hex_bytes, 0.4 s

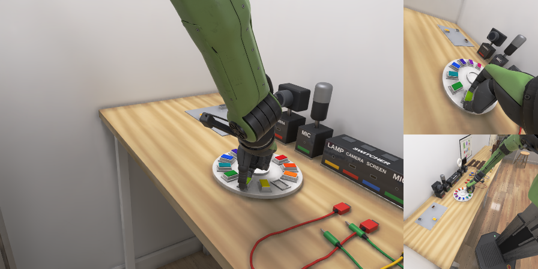R 109 366 597, -8 99 8, 45 -3 89, 15, tips 15 26 124, 15 65 126, 7 45 63, -10 43 56. Base. Camera 1245, 1 41 91, 100 -3 0

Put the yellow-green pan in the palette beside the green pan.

800800800800800800C8C7FD7428217EC8C4828800800800800800800800800800
